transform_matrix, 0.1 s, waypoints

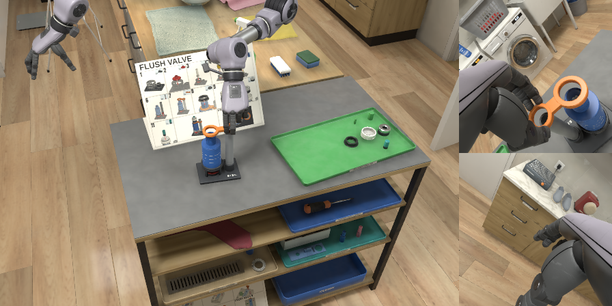R 704 -141 1159, 0 0 -100, 87 -50 0, 96, tips 15 -12 123, 26 105 124, 5 106 125, -16 106 122, -40 102 103. L 442 352 1047, -2 -1 -100, -73 -69 2, 32, tips 15 -22 124, 22 -69 125, 5 -69 125, -12 -43 56, -28 -40 51. Base. Camera 1226 1050 1916, -55 -48 -68, -66 75 0
right matrix: 0.499 0.867 -0.002 0.704 0.867 -0.499 -0.001 -0.141 -0.002 -0.001 -1.000 1.159; gripper: 0.096; thumb: 0.015 -0.012 0.123; index: 0.026 0.105 0.124; middle: 0.005 0.106 0.125; ring: -0.016 0.106 0.122; little: -0.040 0.102 0.103
left matrix: 0.686 -0.728 -0.020 0.442 -0.728 -0.686 -0.006 0.352 -0.009 0.019 -1.000 1.047; gripper: 0.032; thumb: 0.015 -0.022 0.124; index: 0.022 -0.069 0.125; middle: 0.005 -0.069 0.125; ring: -0.012 -0.043 0.056; little: -0.028 -0.040 0.051
base: 0.000 0.000 0.000

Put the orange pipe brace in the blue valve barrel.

right matrix: 0.488 0.873 0.002 0.704 0.873 -0.488 0.000 -0.141 0.001 0.001 -1.000 1.158
left matrix: 0.691 -0.723 -0.004 0.440 -0.723 -0.691 -0.032 0.351 0.021 0.025 -0.999 1.042; gripper: 0.017; thumb: 0.015 -0.031 0.122; index: 0.022 -0.065 0.124; middle: 0.005 -0.064 0.123; little: -0.027 -0.039 0.051
base: 0.001 0.000 0.000
